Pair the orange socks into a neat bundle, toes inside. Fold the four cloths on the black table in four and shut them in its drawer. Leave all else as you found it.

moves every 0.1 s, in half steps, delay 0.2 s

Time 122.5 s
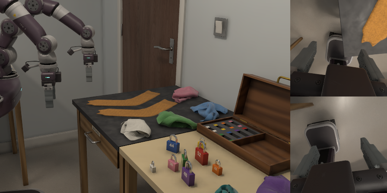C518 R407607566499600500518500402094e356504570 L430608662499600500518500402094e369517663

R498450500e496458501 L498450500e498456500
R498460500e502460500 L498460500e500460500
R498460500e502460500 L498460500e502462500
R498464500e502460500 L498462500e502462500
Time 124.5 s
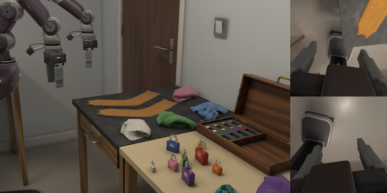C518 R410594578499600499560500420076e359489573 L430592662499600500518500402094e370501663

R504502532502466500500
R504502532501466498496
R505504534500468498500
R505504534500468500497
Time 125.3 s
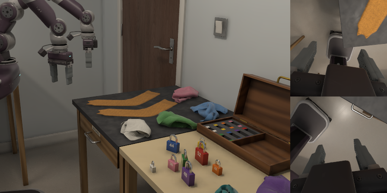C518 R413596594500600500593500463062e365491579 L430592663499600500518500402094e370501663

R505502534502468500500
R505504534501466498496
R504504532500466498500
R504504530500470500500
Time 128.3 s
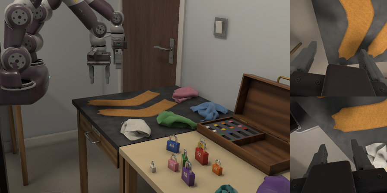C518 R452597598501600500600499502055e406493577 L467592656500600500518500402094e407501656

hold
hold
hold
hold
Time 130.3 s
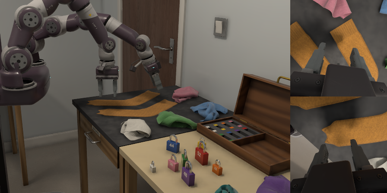C518 R460615604500600500600500502052e421503585 L520615640538592510525501403052e434536644

R500528502 L527528493501498489500
R500530500 L525530494
R500534500 L521530495
R500534502 L517530494
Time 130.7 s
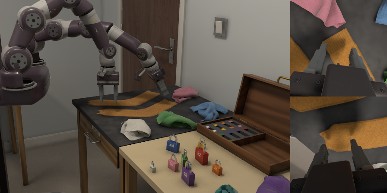C518 R460621605500600500600500503052e424506587 L526621639545589512527500404052e436543643

R498536500 L511530495
R498534500 L508528498
R498520500 L504516499
R498504500
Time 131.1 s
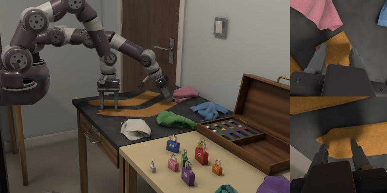C518 R461630605500600500600500503052e428512589 L530628637545589512526500404052e439554642

hold
hold
hold
hold
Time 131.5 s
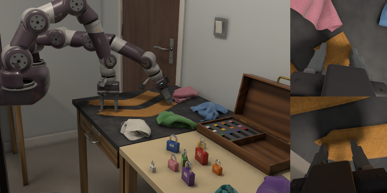C518 R460631605500600500600500503052e429513590 L531630637545588512526500404052e439557642

hold
L496496501
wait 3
R500502500 L496502501
R500506500 L494506501
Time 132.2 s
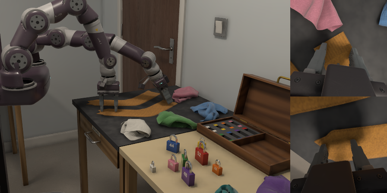C518 R461631605500600500600500503052e429513590 L530630637545588512526500404052e439557642

R500508500 L494506501
R502506501 L494506501
R500504500
hold
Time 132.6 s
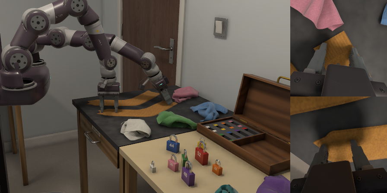C518 R461633605500600500600500503052e430515590 L530631638545588512526500404052e439557642

hold
L498502500
R498502500 L498504500
hold
hold
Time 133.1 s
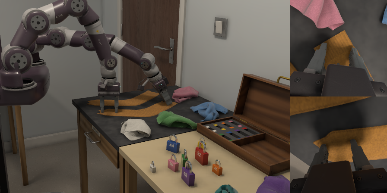C518 R461633605500600500600500503052e430515590 L530632638545588512526500404052e439558642

hold
R498502500500500500490 L498500500502500500490
R498502500500500500490 L498500500502500500490
L498500500500500500500
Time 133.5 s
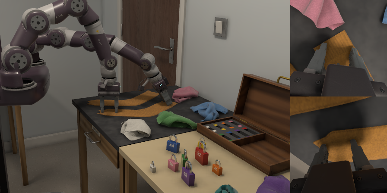C518 R461633605500600500600500503050e430515590 L530632638545588512526500404052e439558642

hold
hold
R498502499500502500493 L498500500500500500494
hold
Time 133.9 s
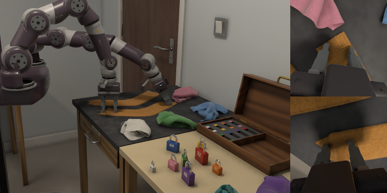C518 R461633605500600500600500503042e430515590 L530632638545588512526500404042e439558642

R498502500500500500500
hold
hold
R498502499500500500493 L496500501500500500492
hold
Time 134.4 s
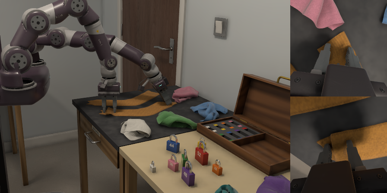C518 R461633605500600500600500502036e430515590 L530632638545588512526500404037e439558642

hold
L498500500
R498502499500500500490 L498500500500500500492
R498502500500500500490
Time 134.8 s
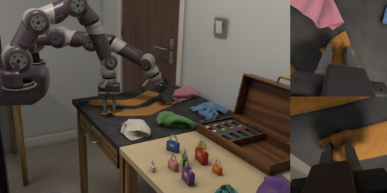C518 R461633605500600500600500502029e430515590 L530632638545588512526500404029e439558642

R496502501500500500503
hold
R498502499
R498502499500500500490 L498500500500500500493
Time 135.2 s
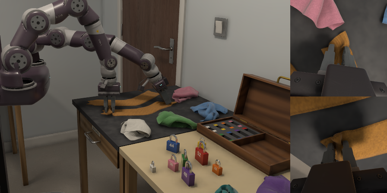C518 R461633605500600500600500502022e430515590 L530632638545588512526500404021e439558642

R498502499500500500490
hold
hold
R496502499498500500495 L498500500500500500494
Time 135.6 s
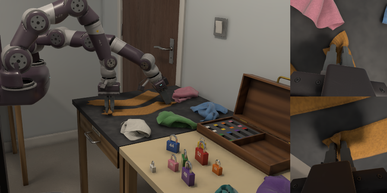C518 R461633605500600500600500502013e430515590 L530632638545588512526500404014e439558642

hold
L498500500500500500503
hold
R498502499500500502495 L498500500500500500495
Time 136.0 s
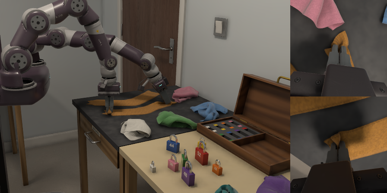C518 R461633605500600500600500502006e430515590 L530632638545588512526500404006e439558642

hold
R496502501500500500500
hold
R498502499
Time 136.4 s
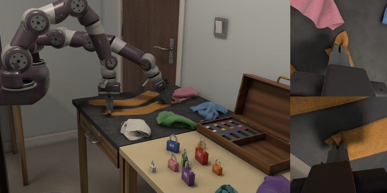C518 R461633605500600500600500502004e430515590 L530632638545588512526500404003e439558642

hold
hold
R501484504 L497482503
R506466507 L493464506
R505458511 L492454510
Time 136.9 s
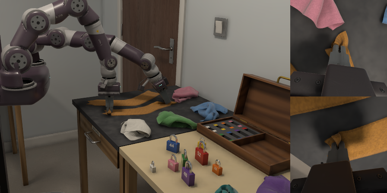C518 R461633605500600500600500502004e430515590 L530632638545588512526500404003e439558642

R502460516 L489456513
R501464518 L486464516
R497468519 L486468520
R493472522 L484470525500498500500
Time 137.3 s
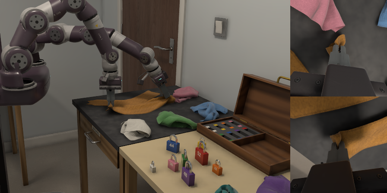C518 R463625608500600500600500502004e427510589 L529624639545588512526500403003e438549643

R491474529500498500500 L479472532
R486474534500496500500 L475472539500498500500
R481476538 L471476547500496500500
R481482538500496500500 L471482549
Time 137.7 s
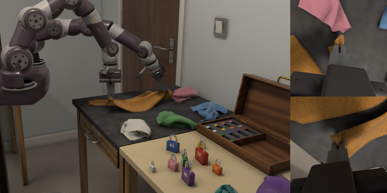C518 R462618614500600500600500503004e422507591 L525617646545588512527500404003e435537648

R483488537 L473488548500496502500
R484496535502498501500 L474496544500496502500
R484504533502496501500 L477502539502496500500
R483508531 L478508536
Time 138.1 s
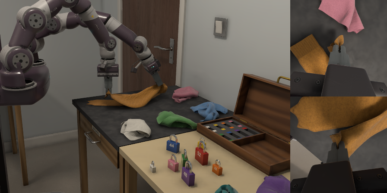C518 R458615622500600499600500505004e420506595 L519614657545588513530499405003e431530653

R481512532500496500500 L478510536500496500500
R481518530 L480516536
R484522525500498500500 L481520532500496502500
R489514515 L488514519
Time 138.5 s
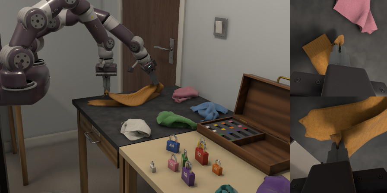C518 R455617629500600500600500508004e419509600 L515616665545588515532500405003e430528657

L495504505
hold
R500498498
hold
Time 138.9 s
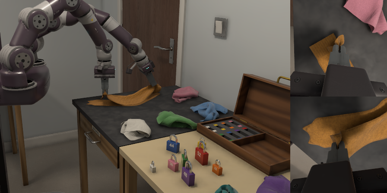C518 R453620632500600500600500509004e419510601 L513619669544589516533500406003e430528658

hold
hold
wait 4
R492514508 L492512510
R485528520 L486526520
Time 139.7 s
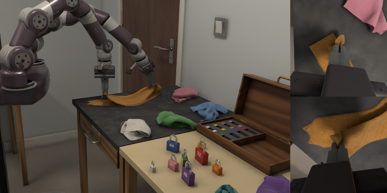C518 R453620632500600500600500509004e419510601 L513619669544589516533500406003e430528658

R485530522 L485530522
R488526518 L488526518
R490522511 L492522510
R491518504 L493520506
